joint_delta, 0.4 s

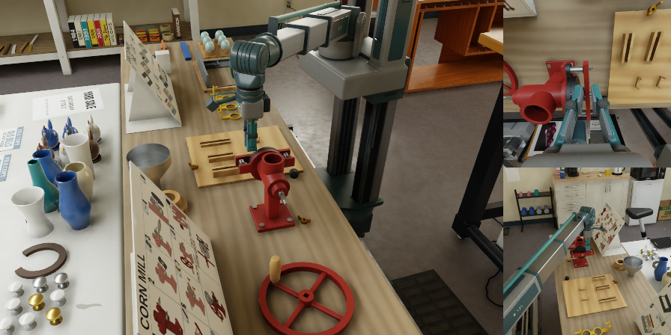R joints -43 100 184 181 0 -100 52, 644 555 172, 0 0 -100, -15 -99 0, 14. Torso joints 597. Base. Camera 999 1444 771, -31 -76 -58, -93 38 -1

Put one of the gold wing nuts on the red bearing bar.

R548496493493500503594500 B500500500
